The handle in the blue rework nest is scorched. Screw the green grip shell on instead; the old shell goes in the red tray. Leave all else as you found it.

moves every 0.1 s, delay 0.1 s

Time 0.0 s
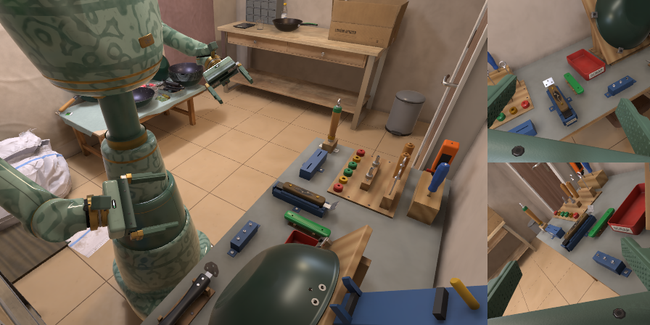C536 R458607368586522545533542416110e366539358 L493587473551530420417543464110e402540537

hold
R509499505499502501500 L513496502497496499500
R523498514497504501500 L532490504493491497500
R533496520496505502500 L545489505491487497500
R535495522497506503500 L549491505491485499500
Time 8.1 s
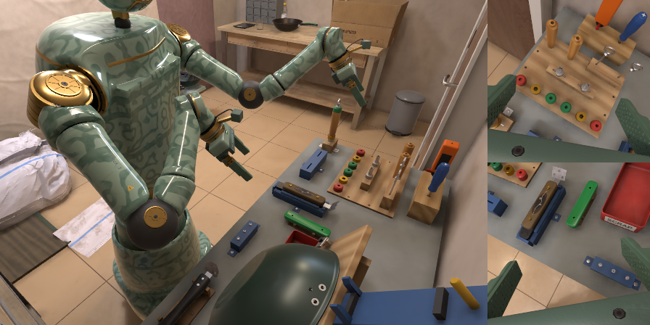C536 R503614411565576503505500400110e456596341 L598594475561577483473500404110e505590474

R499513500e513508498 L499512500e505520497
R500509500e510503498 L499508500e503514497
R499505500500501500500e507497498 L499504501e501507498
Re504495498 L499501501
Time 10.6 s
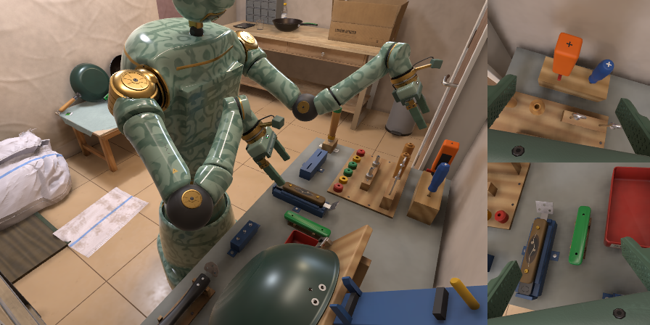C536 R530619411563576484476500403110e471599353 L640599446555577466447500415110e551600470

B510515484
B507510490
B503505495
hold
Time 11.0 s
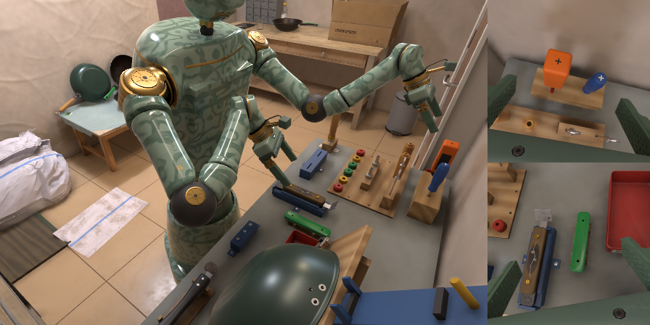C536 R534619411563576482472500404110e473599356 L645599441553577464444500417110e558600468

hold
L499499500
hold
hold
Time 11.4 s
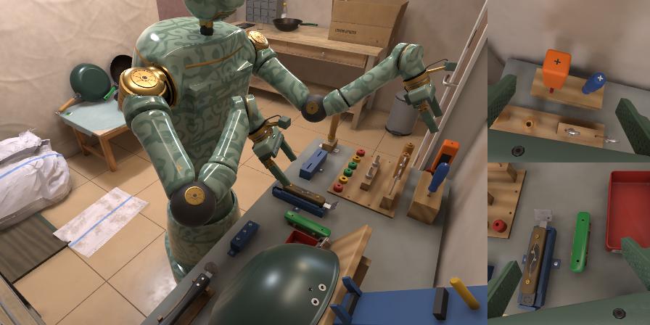C536 R534619411563576482472500404110e473599356 L645599441553577464444500417110e558600468

hold
L507513500500500500487
L516527500499501499475
L520534501
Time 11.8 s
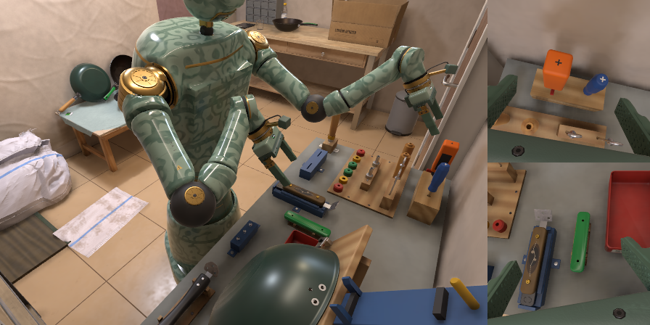C536 R533619411563576482472500404110e473599356 L647602441553577464443500418093e558600468

L518531501499501499500
L511519501
hold
L500500501
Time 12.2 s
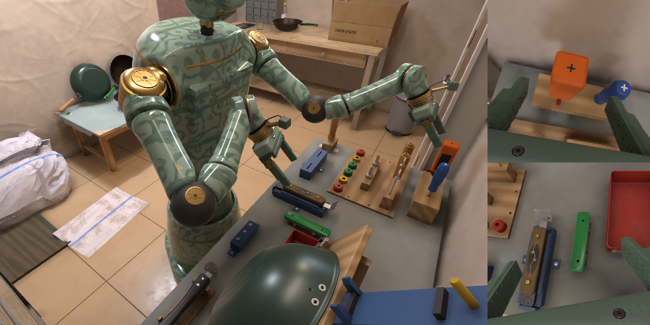C536 R534619411563576482472500404110e473599356 L654613441553576462442500418085e559601470

hold
hold
hold
L508513494500500500493
L516527488500501500485
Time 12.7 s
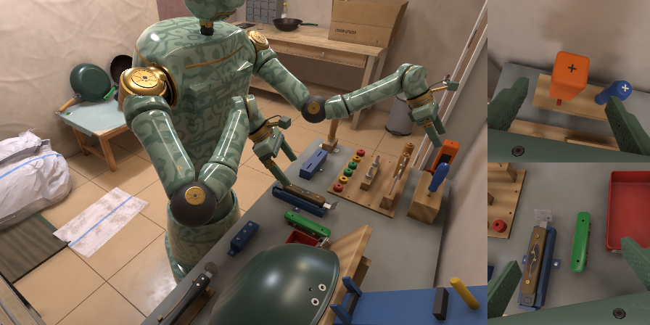C536 R534619411563576482472500404110e473599356 L654613441554575462443500418085e559601470

L520532486501501501500
L519529487
L515523489
L511517491
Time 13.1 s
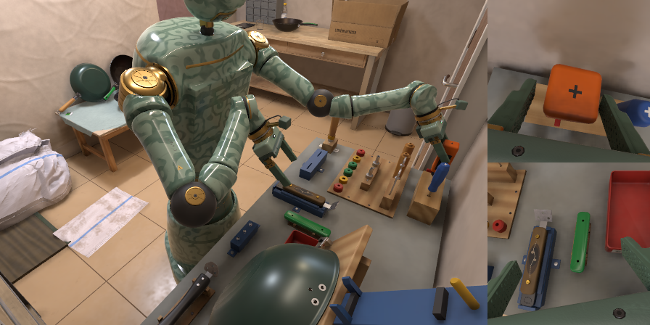C536 R534619411563576482472500404110e473599356 L662626435552577463442500419070e563597472

L506508495
hold
hold
L500499501500501500460
L500500501500501500460
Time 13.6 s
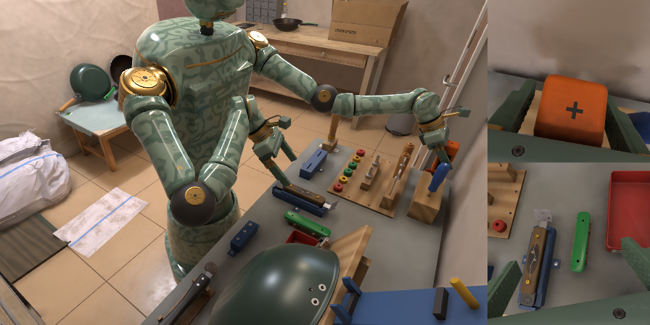C536 R534619411563576482472500404110e473599356 L665630434552577463442500418070e566594473

L500499501500500500460
L499499500500500500460
L499499499500500500490
L499499500500500500490
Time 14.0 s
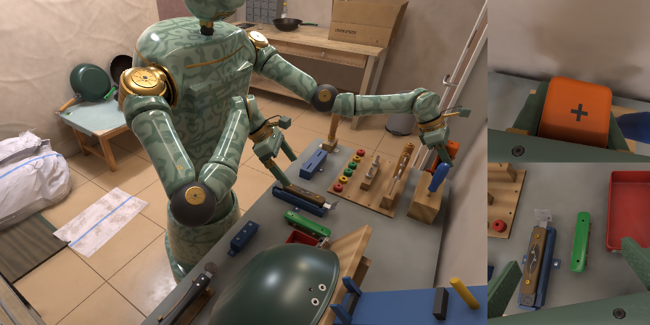C536 R534619411563576482472500404110e473599356 L665630434552577463442500419042e566593474

L499499500500500500490
hold
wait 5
L498499500
hold
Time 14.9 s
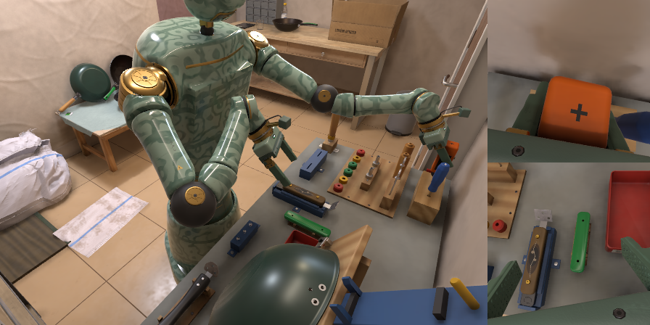C536 R534619411563576482472500404110e473599356 L665630434553577463442501419042e566593473

hold
L499486500
L499473500
L499464500
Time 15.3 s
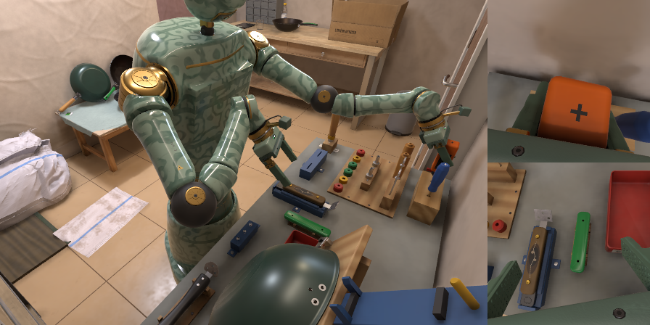C536 R534619411563576482472500404110e473599356 L665627434552577463442501419042e566594473

L499465501
L500463501
L497462502
L485467506
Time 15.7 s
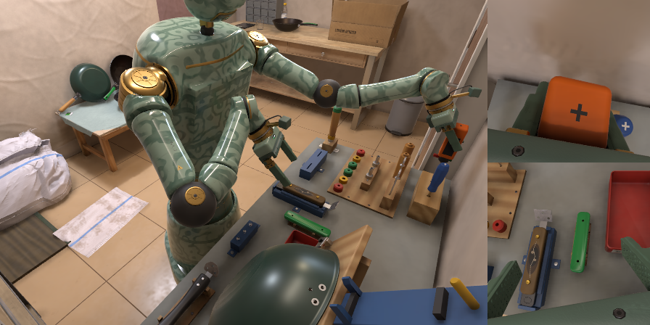C536 R534619411563576482472500404110e473599356 L665612434552577463442500419042e567588472

L474476508
L479488506
L492496502
hold
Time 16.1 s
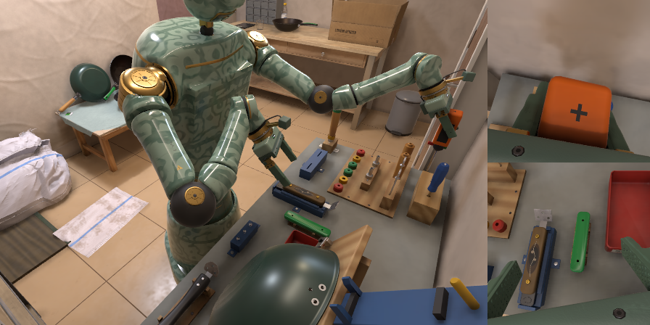C536 R534619411563576482472500404110e473599356 L657604436553576462441500419042e563592468

hold
L498497501
R499494500e501485497 L498492501e499494500
R499486500e500467494 L498485501e497483500
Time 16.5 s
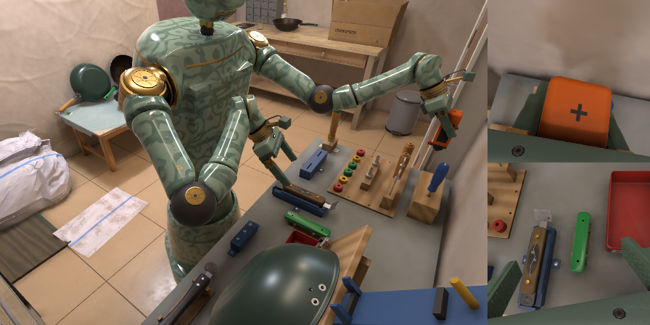C536 R534619411563576482472500404110e473599356 L657604436552577463441500419042e563592469

R499478500e499456495 L498476501e496472500
R498473501500501499500e498453496 L498471501e496467500
R498474500e497457498 L498472500e496468501
R499478500e495465499 L499477500e496471502
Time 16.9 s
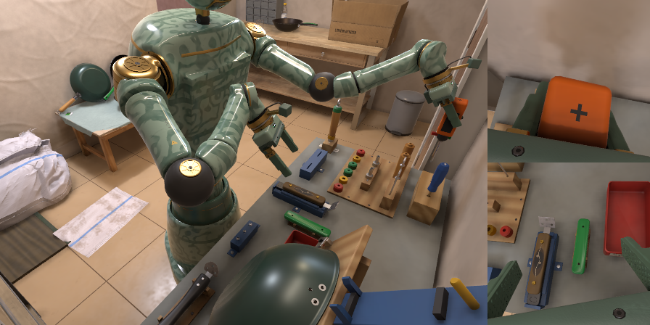C536 R533609411564575481472500404110e473582354 L657593436552576462442500419042e562581469

R499481500e494470500 L499480500e496474503
R499480500e494470501 L499480500e497473503
R499480500e495469501 L499479500e497472503
R500481500e495470501 L499480500e497472503
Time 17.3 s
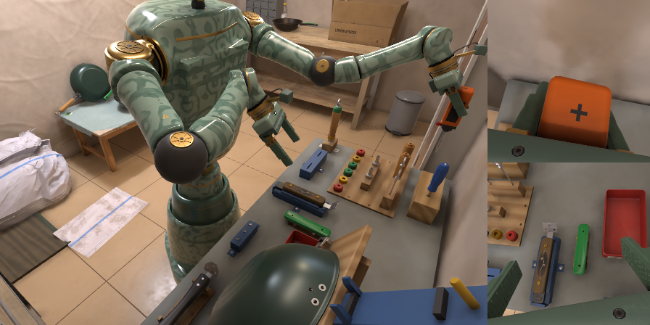C536 R533601411563575481472500404110e471568353 L657585436552577463442500419042e561569470

R500484500e494471501 L499484500e497473503
R499489500501500501500e495476501 L499490500e497478503
R499496500e497486500 L499496500e498488501
Re500495500
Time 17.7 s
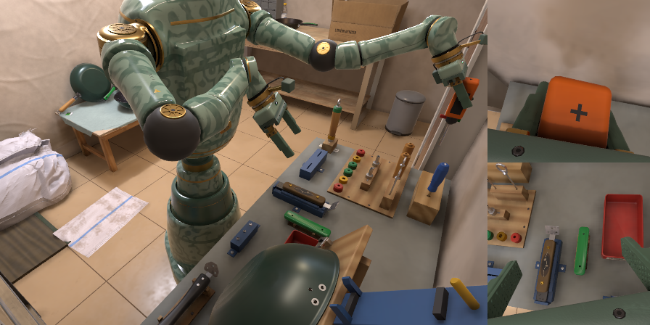C536 R534595411563576482472500404110e469555354 L657580436552577463442500419042e560558471

hold
L500497500
hold
R501502502499501498500 L491497500500501500500
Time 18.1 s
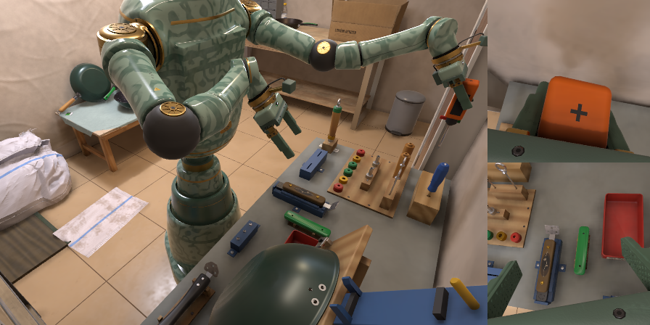C536 R534595411563576482472501404110e469554354 L657581436552577463442500419042e560558471

R507512506497503494500 L472498495500503500500
R512521510495505491491 L456500492500504500500e469534482
R513523512494505489500 L448499491500504500500e471541491
R513523512494505489500 L448498491500505501500e477541502
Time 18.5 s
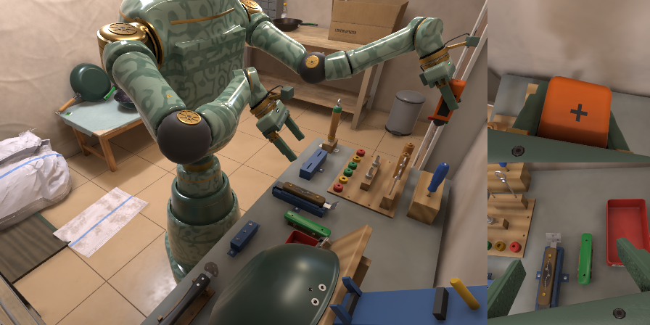C536 R538602413568569475467499406101e473560358 L644580433551576460438501421042e552566466

R513523512494506489500 L449499491500506501500e482539509
R514523511494506489495 L450501490500506501500e486538516
R513523512494505488500 L450505489499506500500e489537522
R512523512494505488500 L450511489499506500500e488534522
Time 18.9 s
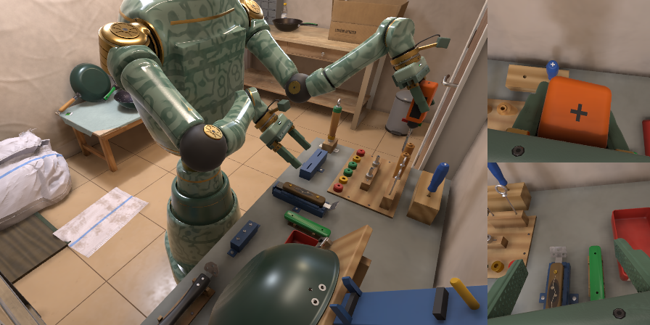C536 R544612418575555464458497409096e479572367 L622581429548576457432501426042e543583469

R512523512494505489500 L450516489500506501500e480530515
R513523512495505489494 L452519489500506501500e476526511
R513523511495505489500 L453520489500506501500e477525514
R512524512495506489500 L452522490500506500500e475524514
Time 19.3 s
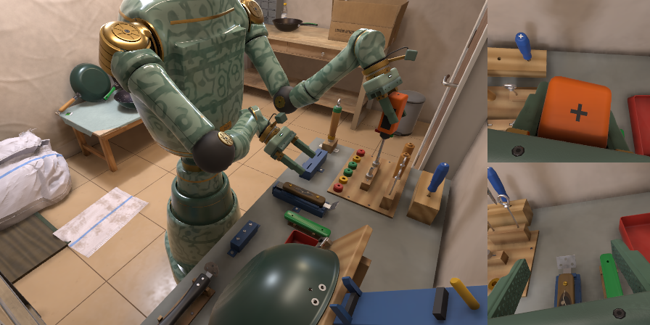C536 R549622423580539454450498413090e482582379 L602588424544576452426500432042e535596476

R512523512494506489500 L453521490500506500500e477523517
R510519510495504491500 L453521489500507501500e476520515
R505510506498502495500 L453522490500507501500e472517512
L454521491500506500500e475516515
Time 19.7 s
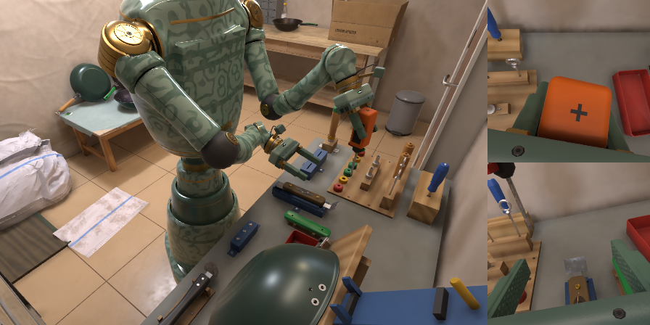C536 R554631428580524445443500417090e484591393 L582598419539576448420500440042e525605482

L460520494500504500500e481515519
L469520499500503500500e488513521
L478520504e490511522
L486516507
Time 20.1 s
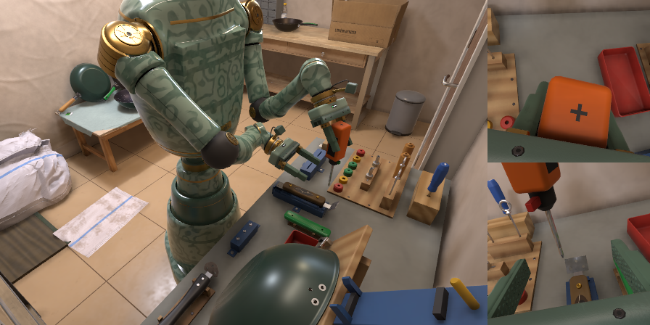C536 R554631428580524445443500418090e484591394 L567607417536576446417500444042e516612490

L492508505
hold
L500499500
hold
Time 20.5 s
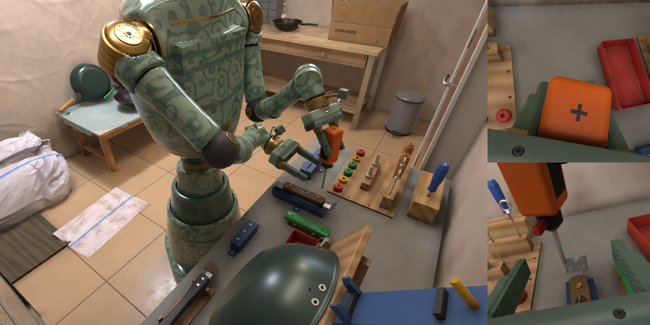C536 R554631428580524445443500418090e484591394 L564610419536576446417500444042e512614494

R500499499500497500500
R502498497500490499500
R503497496499484498500
R503497495499482497500
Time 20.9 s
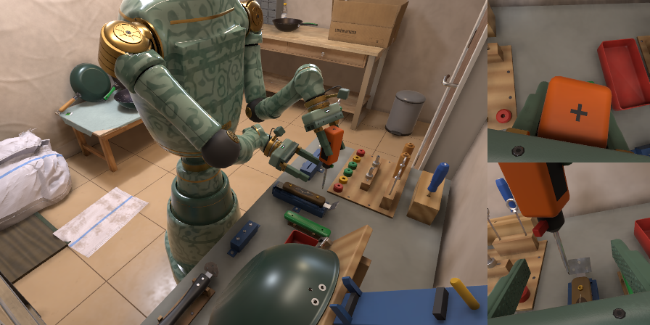C536 R555630427585523453452501412090e485589391 L564610419536576446417500444042e512614494

R503497496500482497500
R503496496500482498500
R503496497500482498500e499478479
R503497497500481497500e493484478
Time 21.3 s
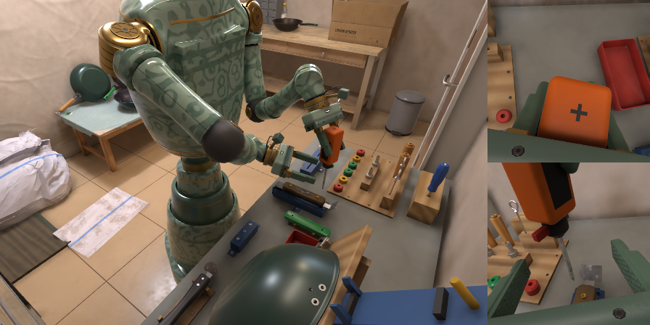C536 R556629426596519478477501403090e488577382 L564610419536576446417500444042e512614494

R503497497500481497500e491486478
R504495498500481497500e490487479
R505494499500482498500e490488481
R505494499500481498500e490488483
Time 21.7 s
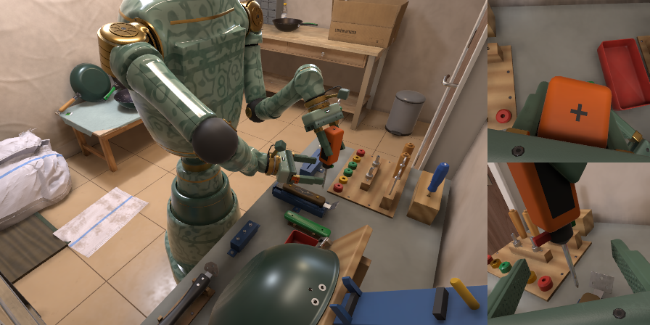C536 R558628425599514505505501400090e484571372 L564610419536576446417500444042e513614494

R508493500500481497500e491489486
R512491501501481497500e493490489
R515490501501482498500e495492492
R515491498501486498500e497494494
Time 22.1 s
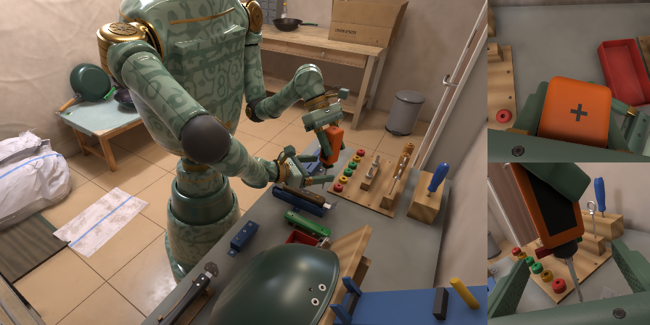C536 R562625425594510532532500405090e480566366 L564610419536576446417500444042e512614494

R513494495501490499500e497498496
R510496492e494503496
R507498490e493503496
hold
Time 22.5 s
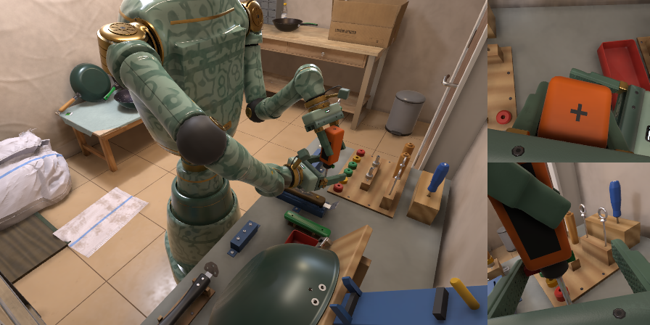C536 R567623423590509543543500410090e479565364 L564610419536576446417500444042e512614494

R501499499500500499500
hold
hold
R488501500500501501500e490503493
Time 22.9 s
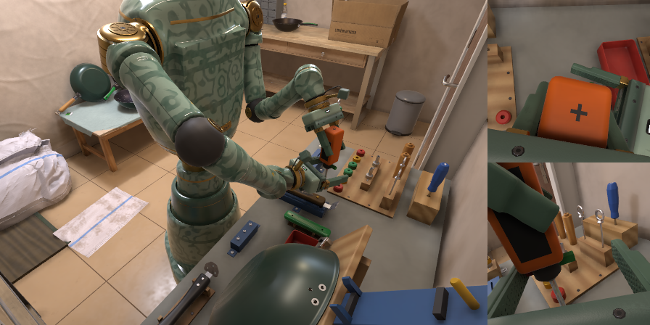C536 R567623422590509543544500410090e478566364 L564610419536576446417500444042e512614494

R477503500499501503484e480506487
R469511498497501508500e474505484
R470518496494502512479e476503486
R478524503494501512500
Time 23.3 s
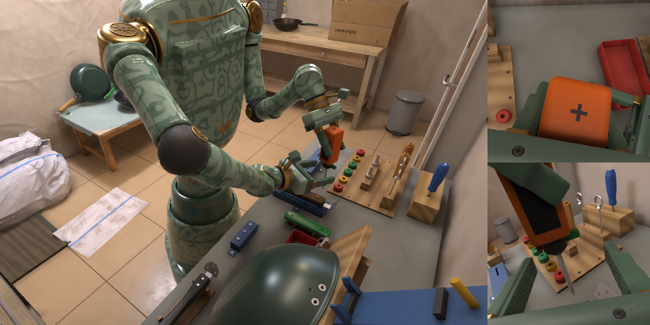C536 R558626420589518541542500409060e471568359 L564610419536576446417500444042e513614494

R488527509496500510479
R495530513496500510500e506512509 L499501499e503500502
R498530514496501509479e508514512 L498503497e504501503
R497530516496501509500 L498505497
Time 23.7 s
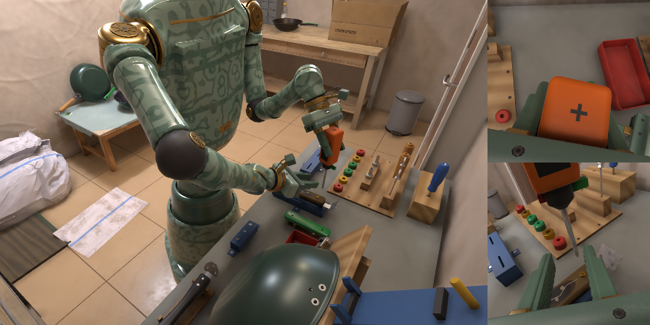C536 R554638424586534539541500409017e469571360 L564611418536576446417500444042e513614494

R498530514496501509497 L498505497
R498525510497500507500e509509513 L498505497e500500501
R498520506498500505500e501512509 L497504497e503500503
R499516502498500503500e499511506 L498501498
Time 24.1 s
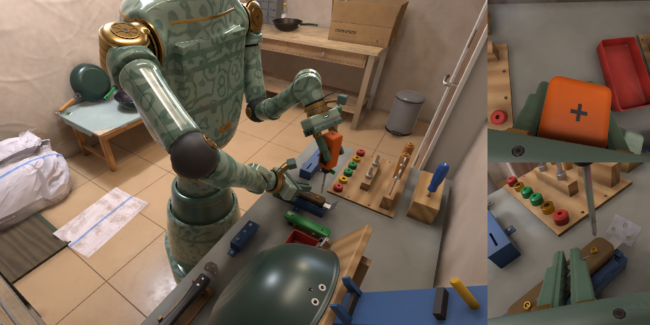C536 R553650429582545536540500408006e474575366 L563614417536576446417500444042e513614495

R499512501499500502500
R499507501
hold
hold
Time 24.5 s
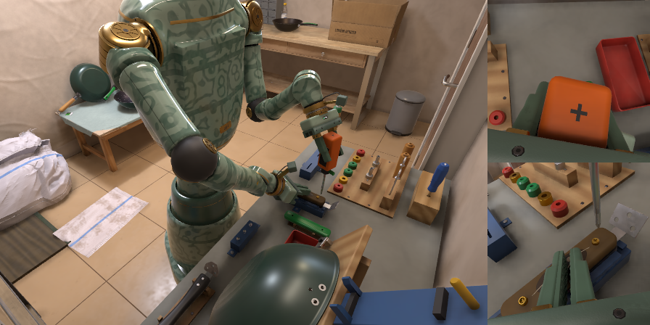C536 R553653430581546536540500408006e474579368 L563614417536576446417500444042e513615496

R499504499
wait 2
L500499500
L501500500
hold
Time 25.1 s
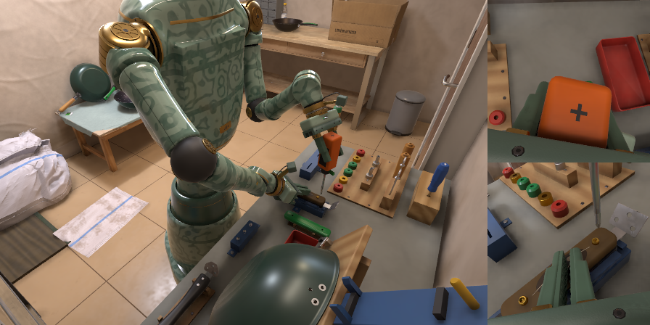C536 R553653430581546536540500408006e473579368 L563614417536576446417500444042e513615496

hold
hold
R499503499 L497501502
L494503503
R499502500 L495505502
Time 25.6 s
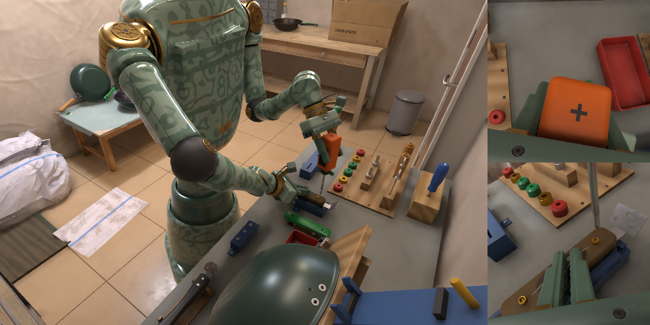C536 R553653430581546536540500408006e473579367 L562615417536576446417500444042e513615496

L498506500
L500506500
L500506500
L499506501e501501504
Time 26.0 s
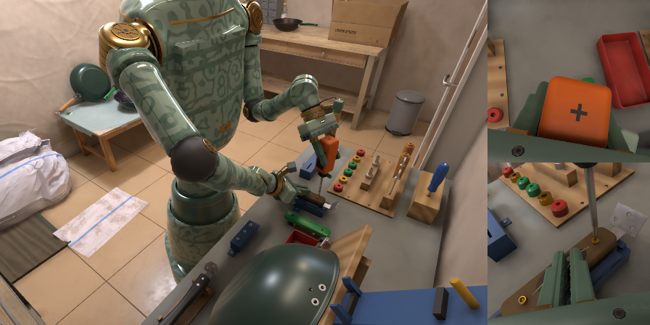C536 R553653430581546536540500408006e474579367 L561618417536576446417500444042e510616497

L500508501e503501507
hold
hold
hold
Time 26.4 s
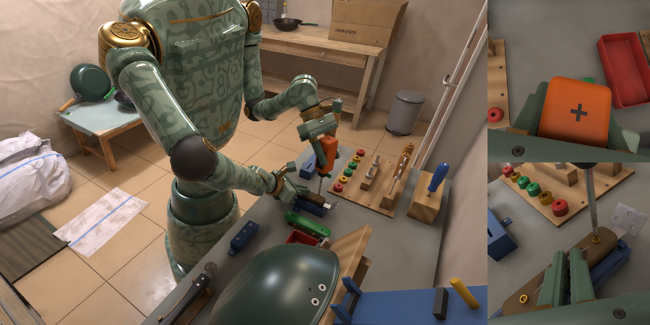C536 R553653430581546535540500408006e474579368 L561618418536576446417500444042e511616499

L502507499501500500500
hold
L501506500
hold
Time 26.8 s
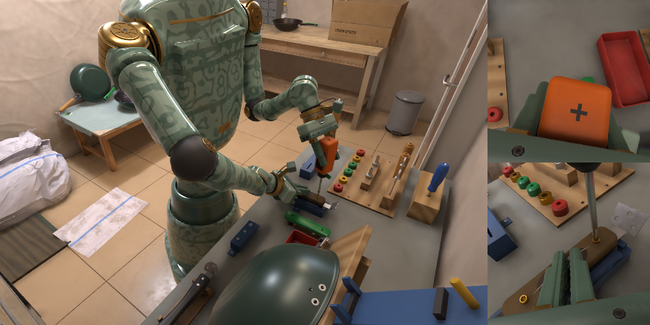C536 R553653430581546536540500408006e474579368 L561618417536576446417500445042e512616498

hold
L501507500
L501508500
hold
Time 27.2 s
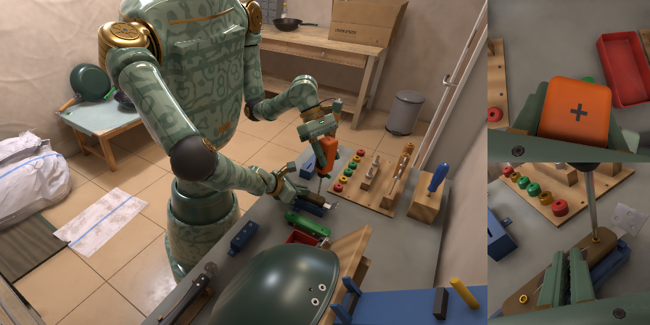C536 R553653430581546535540500408006e474579368 L561618417536576446417500445042e512616499

hold
hold
L501508500
hold
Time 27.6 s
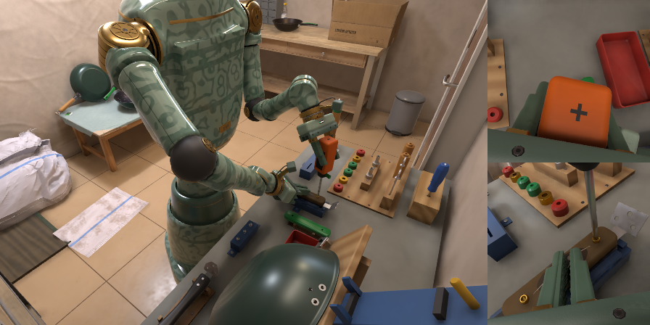C536 R553653430581546535540500408006e474579368 L561618417536576446417500445042e511616499

L502508500
hold
L502508500
L501508500
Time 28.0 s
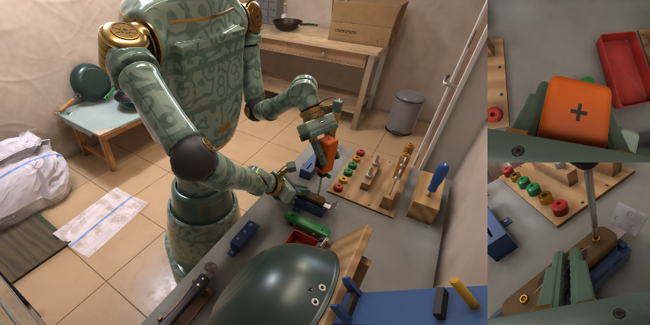C536 R553653430581546535540500408006e474579368 L561618417536576446417500445042e512616499

hold
L501508500
hold
L501507500
